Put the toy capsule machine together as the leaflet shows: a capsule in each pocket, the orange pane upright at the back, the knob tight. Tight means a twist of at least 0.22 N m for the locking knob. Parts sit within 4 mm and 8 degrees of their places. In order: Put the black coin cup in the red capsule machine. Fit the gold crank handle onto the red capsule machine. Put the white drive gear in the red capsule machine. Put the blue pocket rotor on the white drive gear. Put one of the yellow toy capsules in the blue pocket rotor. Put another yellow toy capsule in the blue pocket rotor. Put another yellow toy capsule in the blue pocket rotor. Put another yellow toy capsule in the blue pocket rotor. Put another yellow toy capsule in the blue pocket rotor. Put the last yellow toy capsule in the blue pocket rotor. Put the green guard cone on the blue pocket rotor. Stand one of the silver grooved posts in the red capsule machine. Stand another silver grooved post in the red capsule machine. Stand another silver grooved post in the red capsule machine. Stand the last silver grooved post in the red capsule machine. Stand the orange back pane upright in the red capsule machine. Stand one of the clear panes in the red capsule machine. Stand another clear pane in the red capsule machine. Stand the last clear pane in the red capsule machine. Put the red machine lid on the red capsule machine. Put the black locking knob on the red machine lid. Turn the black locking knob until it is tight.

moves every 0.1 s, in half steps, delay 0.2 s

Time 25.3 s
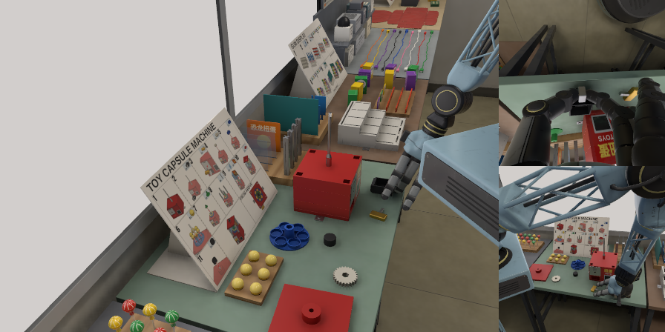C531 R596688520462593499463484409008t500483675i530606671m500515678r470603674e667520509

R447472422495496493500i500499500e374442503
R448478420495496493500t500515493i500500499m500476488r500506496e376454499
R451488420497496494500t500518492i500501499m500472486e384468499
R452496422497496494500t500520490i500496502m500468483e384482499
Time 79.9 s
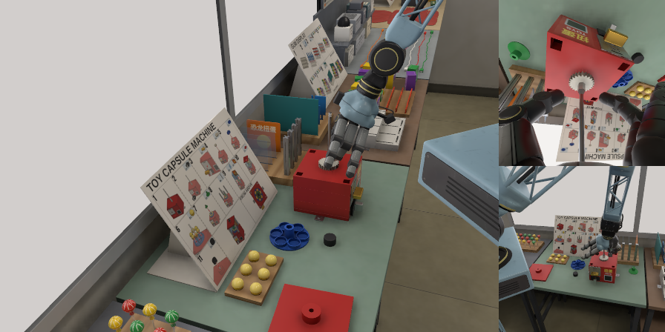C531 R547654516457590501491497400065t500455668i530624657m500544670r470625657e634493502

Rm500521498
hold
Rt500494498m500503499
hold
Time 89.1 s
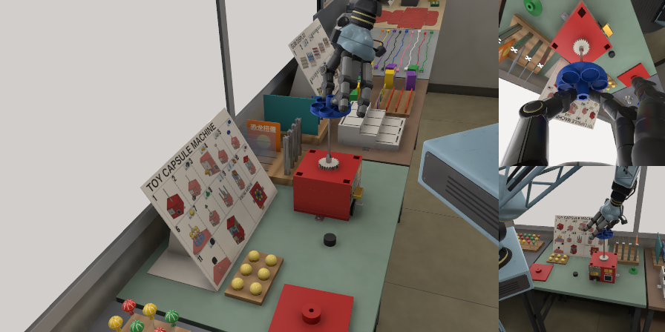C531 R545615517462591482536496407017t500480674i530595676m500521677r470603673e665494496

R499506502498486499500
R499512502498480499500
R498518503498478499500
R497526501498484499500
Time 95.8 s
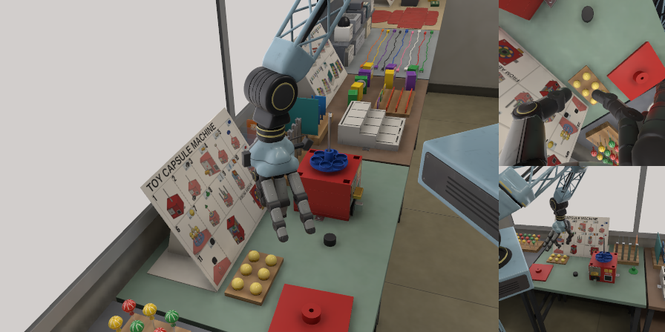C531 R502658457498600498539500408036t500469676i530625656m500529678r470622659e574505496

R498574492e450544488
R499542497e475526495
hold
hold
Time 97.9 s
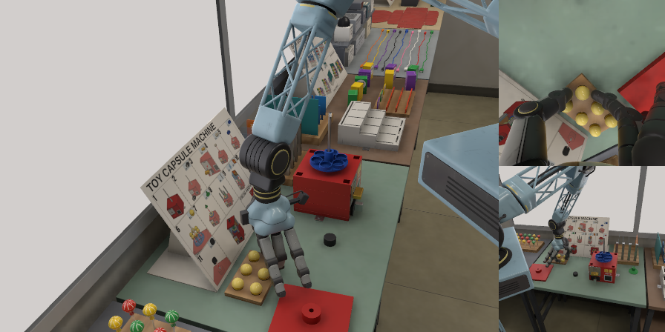C531 R501688453500600501538501408030t500473676i530625656m500526678r470622660e553525493

Rt500525489i500493506m500463481r500494505
Ri500492506r500492506
Rt500525489i500492506r500492506
Ri500492506m500465483r500493505
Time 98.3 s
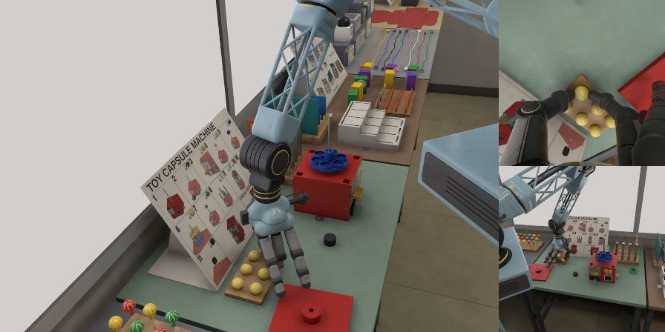C531 R501688453500600501538501408020t500477675i530620661m500520677r470619662e553525493

Ri500492505r500493504
R502496501i500492505r500494504
R507476504499502502500i500492505r500495503
R516456512499504502500i500492505r500494503e535464511
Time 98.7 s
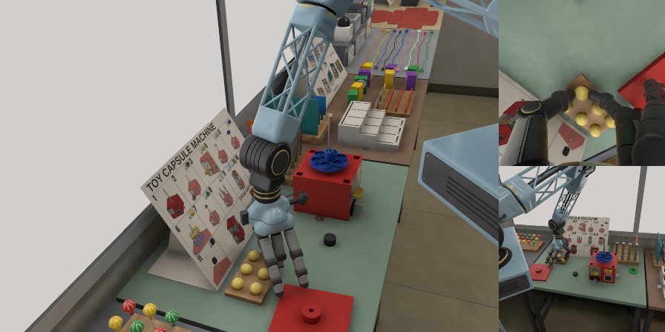C531 R501688453500600501538501408020t500477675i530611668m500520677r470609669e553525493

R541446530498510503500i500492504r500496502
R565446548497514505500i500493503r500496502
R581448559496516507500i500495502r500496502
R585452561496516507500i500496502r500496502e604438524
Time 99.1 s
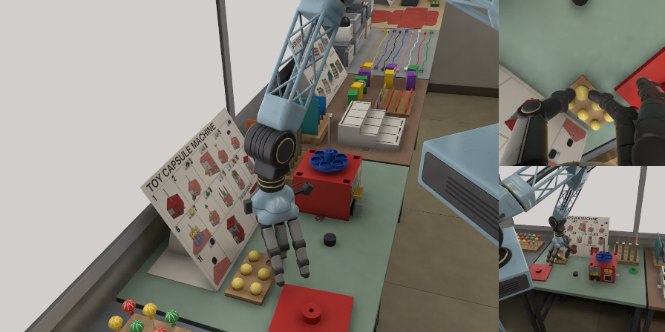C531 R504681456499600500535501406020t500477675i530601674m500520677r470602673e560518495

R587456562498516508500e606444520
R586456562498516508500r500497501e605444513
R586456562499514506500e603446508
R585458564499514506500
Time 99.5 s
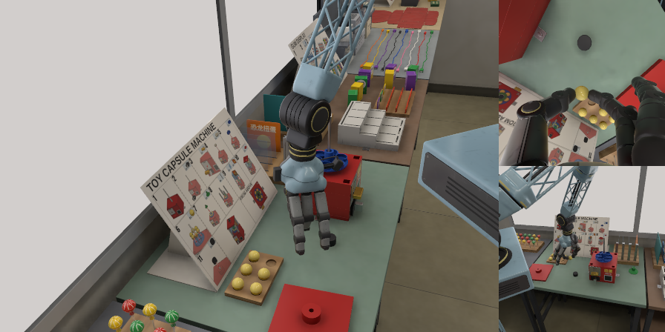C531 R521671468493600499524501403020t500477675i530595676m500520677r470599675e580505499

R585460566499516506500r500498501
R584458568499516506500
R582456571499516506500e606456486
R575458574498516508500e613466488
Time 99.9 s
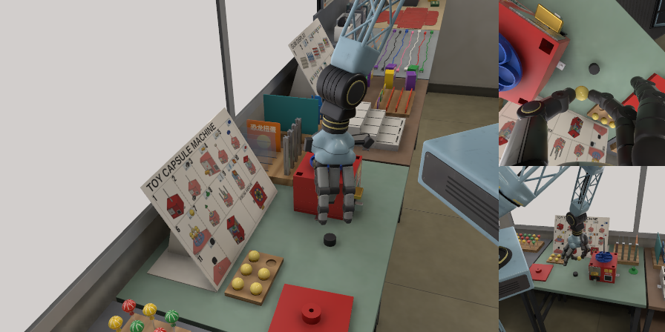C531 R538662482488599499513501401020t500477675i530594676m500520677r470596676e601494500

R565460580498516508500e612478489
R552460587501514507500e610490493
R525466594502514505500
R500478598500512504500
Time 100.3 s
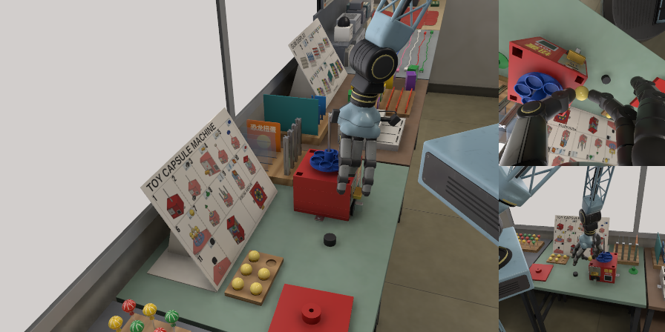C531 R553654497482598500502500400020t500477675i530594676m500520677r470595677e623486497

R486502577500510504500
R488522550500506504500
R494534522501504503500
R498536508502502501500t500520492m500471487
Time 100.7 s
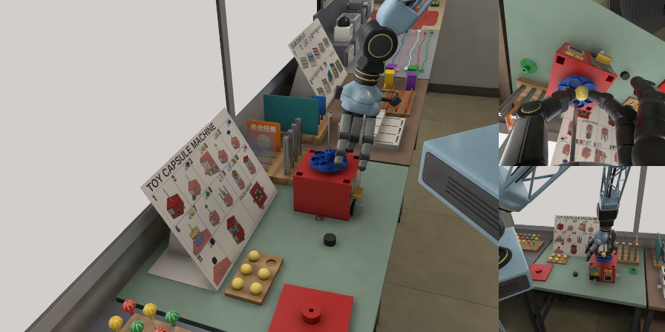C531 R555649515479598501493500400020t500477675i530594676m500520677r470595677e638490500

R499524502t500508497m500488496
R499510497t500499500m500500501
Rm500501500
Rt500499500
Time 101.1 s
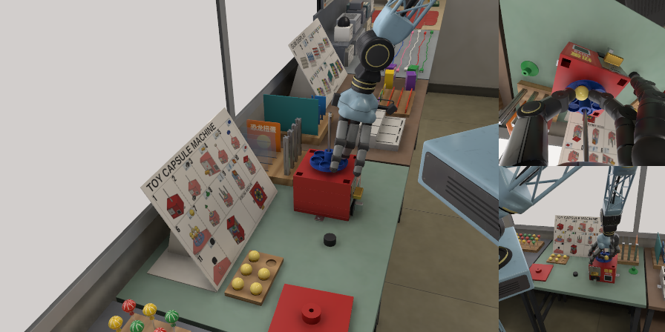C531 R554656518478598502492500400020t500477675i530594676m500521677r470595677e635495503

Rt500499500m500500499
Rt500498500m500502500
Rt500497500m500503500
Rt500497500
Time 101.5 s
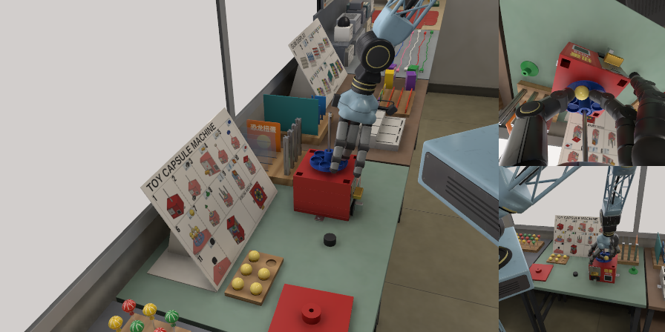C531 R554656518478598502492500400025t500475675i530594676m500523677r470595677e635495503

Rt500498500
Rm500502500
hold
Rm500502499
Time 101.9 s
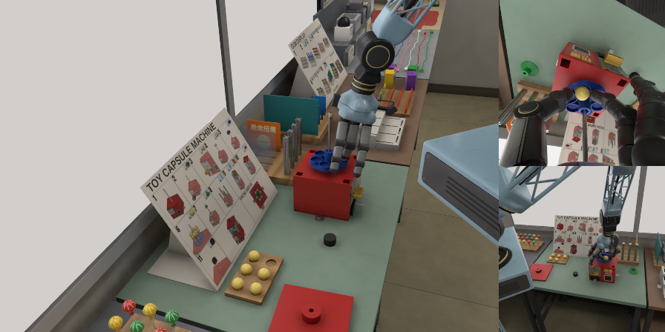C531 R554656518478598502492500400029t500472675i530594676m500525677r470595677e635494503

hold
Rm500500499
R500496500t500499500i500515492m500501501r500515492
R505476498t500498500i500520489r500519489
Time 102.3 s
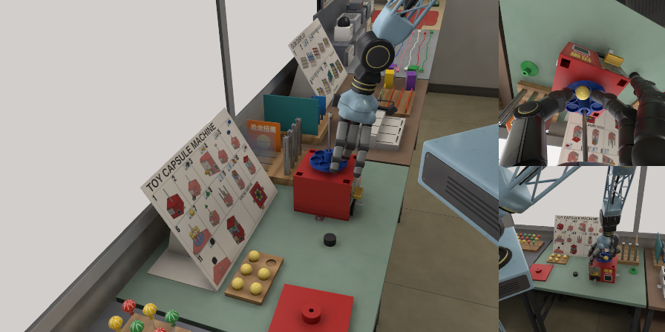C531 R554656518478598502492500400031t500472675i530594676m500526676r470595677e635495503

R512452495500498500500i500523485m500502502r500519489
R518448469499494497500i500516489r500516489
R516466435498490495500i500511491r500512490e503460470
R496498413499488493500i500507494r500508493e456468480
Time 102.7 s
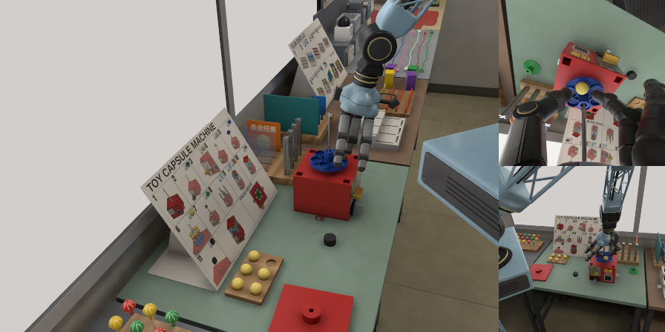C531 R556650517478598502492500400034t500470675i530615665m500528678r470614666e638492501

R476526408499488493500r500505495e426488497
R455542413499490493500e406510511
R439542420499490493500
R426538424499488493500i500501499
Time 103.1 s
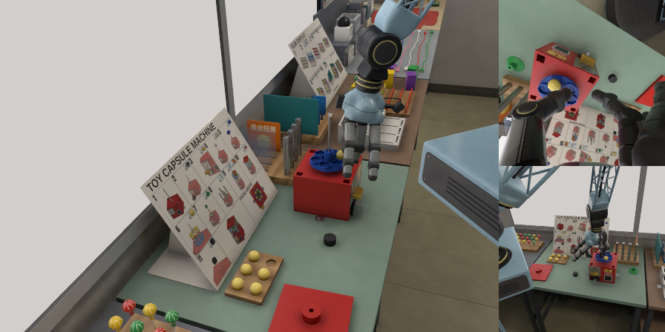C531 R554650500482598500501500400035t500470675i530623658m500529678r470623658e631485496

R418536426499488493500r500501500
R414536429499488493500e395540512
R412534432501488494500e400546510
R411534434501488494500
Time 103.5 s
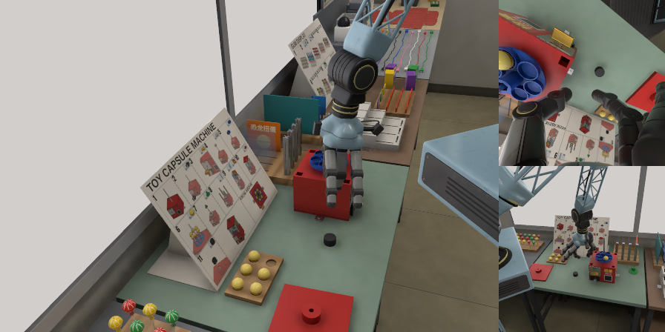C531 R539659485487599499508500400035t500470675i530624657m500529678r470625656e609490499

R408532435501488494500
R407532436501488494500
R407532436500488496500e403552489
R407532436500488496500e407556486
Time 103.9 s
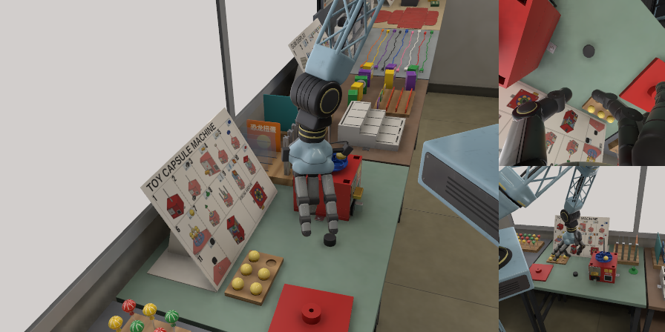C531 R521665471492600499517500401035t500470675i530625657m500529678r470625657e588500499

R409532437501488494500e407558482
R407532436503488495500e406558475
R407532436503488495500e408556469
R420530443502488497500
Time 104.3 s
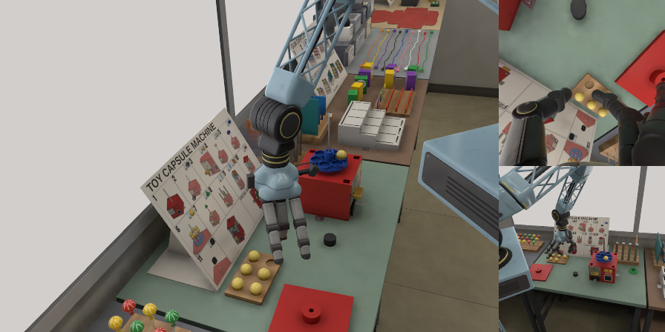C531 R502672458497600499525500403035t500470675i530625657m500529678r470625657e568511496

R432526453502490497500
R457516471
hold
R498500499
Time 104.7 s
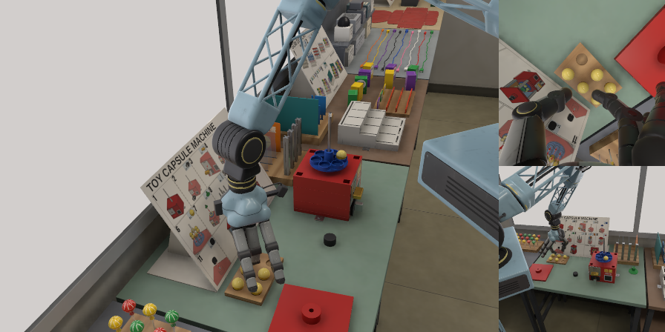C531 R486678447500600500533500405035t500470675i530625657m500529678r470625657e551522490

hold
hold
R500522500
R503542499
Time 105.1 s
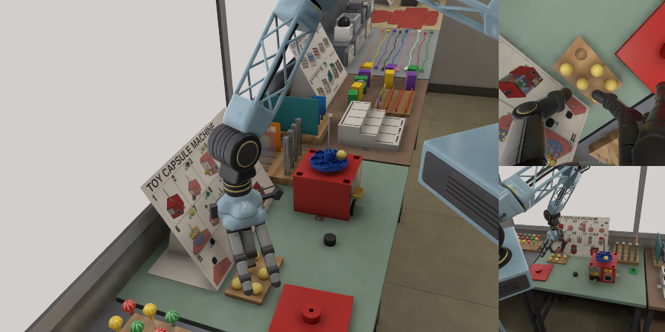C531 R485678446500600500533500405035t500470675i530625657m500529678r470625657e549523488

R503552499e485540503
R500540500
R503524499
hold
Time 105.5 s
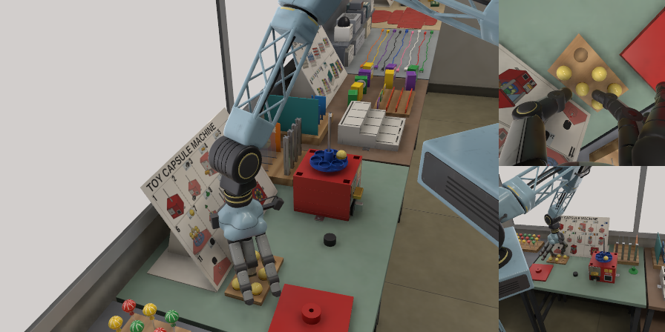C531 R485686446500600500533500405035t500470675i530625657m500529678r470625657e547528488

hold
Rt500501500m500499500
Rt500504500m500495500
Rt500508500m500492500
Rt500506500m500494500
Rt500506499i500498502m500490497r500498501
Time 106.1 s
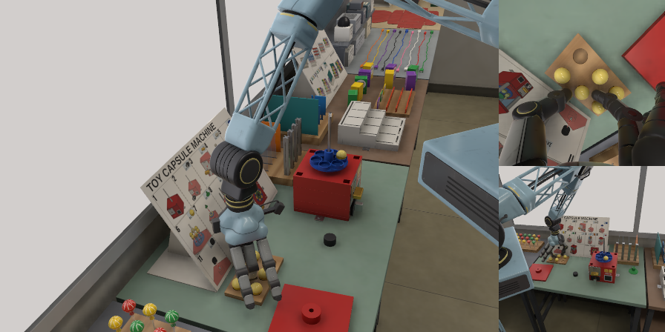C531 R486688446500600500533500405033t500471675i530625657m500527678r470625657e546530489

Rt500514495i500496504m500477491r500495504
Rt500523490i500493506m500464482r500493506
R500500500t500525489i500492506m500464482r500492506
Rt500526489i500492506m500464482r500492506
